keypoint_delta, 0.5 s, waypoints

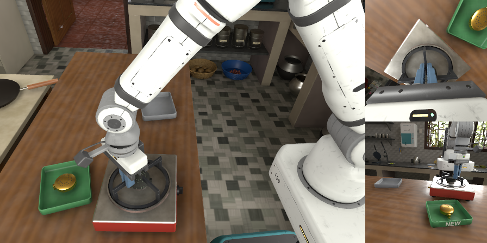R -107 532 380, 0 100 1, -71 -1 70, 6. Base. Camera 642, 4 66 75, 100 -5 0

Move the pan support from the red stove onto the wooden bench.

R505452526494500502503500495 B500500500
